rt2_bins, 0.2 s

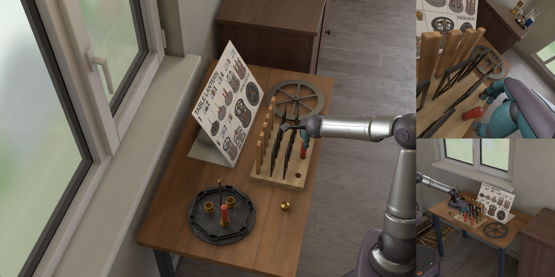R 396 -406 132, 0 1 -100, 24 -97 -1, 43, tips 15 18 125, 24 76 126, 6 76 125, -10 40 66, -22 39 60. Base. Camera 315 852 1631, 22 -60 -77, -96 -28 -5

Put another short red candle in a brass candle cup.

0 128 127 126 128 128 128 141 128 128 128 128 128 128 128 128 128 128 128 128 128 128 128 128 128 128
